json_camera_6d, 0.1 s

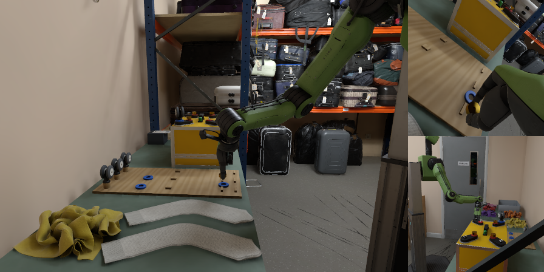R 65 130 879, 1 98 21, 2 -21 98, 11, tips 15 27 124, 15 62 125, 6 44 63, -10 42 56. Base. Camera 391, 0 -98 -20
{"arm": {"position": [0.065, 0.130, 0.879], "rotation": [-1.000, 0.002, 0.019, 0.018, -0.205, 0.979], "gripper": 0.011, "thumb": [0.015, 0.027, 0.124], "index": [0.015, 0.062, 0.125], "middle": [0.006, 0.044, 0.063], "ring": [-0.010, 0.042, 0.056]}, "base": [0.000, 0.000, 0.000]}

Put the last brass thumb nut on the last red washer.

{"arm": {"position": [0.024, 0.101, 0.881], "rotation": [-0.999, 0.011, -0.031, -0.032, -0.209, 0.977], "gripper": 0.000, "thumb": [0.017, 0.049, 0.118], "index": [0.019, 0.042, 0.117], "middle": [0.006, 0.044, 0.063], "ring": [-0.010, 0.041, 0.057]}, "base": [0.000, 0.000, 0.000]}
